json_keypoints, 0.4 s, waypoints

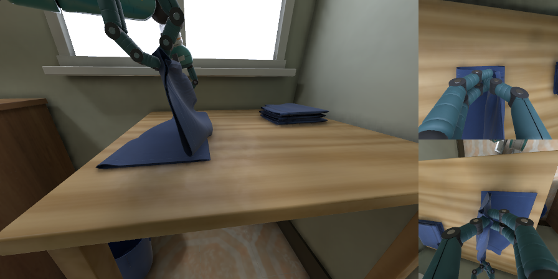R 395 147 939, 12 -24 -96, -39 88 -27, 0, tips 0 -5 141, 12 6 144, -12 7 144. L 674 211 864, 32 -13 -94, 25 -94 22, 0, tips 0 -2 142, 12 0 145, -12 3 144. Base. Head 13 23. Camera 181 21 908, 90 21 -38, 23 -97 0
{"right": {"points": [381.0, 175.6, 1054.4, 399.1, 138.1, 941.3, 391.3, 155.7, 936.0], "thumb": [0.0, -4.8, 141.1], "index": [11.5, 6.5, 144.1], "middle": [-11.5, 7.4, 144.4]}, "left": {"points": [635.0, 227.3, 977.0, 676.0, 201.7, 866.7, 671.0, 220.6, 862.3], "thumb": [0.0, -1.6, 142.1], "index": [11.5, 0.0, 144.6], "middle": [-11.5, 2.8, 143.5]}, "base": [0.0, 0.0, 0.000], "head": [0.228, 0.395]}

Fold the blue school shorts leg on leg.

{"right": {"points": [363.5, 215.7, 1019.9, 383.3, 173.7, 908.7, 375.4, 191.6, 902.5], "thumb": [0.0, 17.1, 127.1], "index": [11.5, -12.1, 133.9], "middle": [-11.5, -12.5, 133.8]}, "left": {"points": [625.1, 251.2, 959.0, 668.2, 219.6, 851.1, 663.0, 238.1, 845.5], "thumb": [0.0, -9.6, 137.7], "index": [11.5, 8.7, 140.5], "middle": [-11.5, 8.8, 140.5]}}
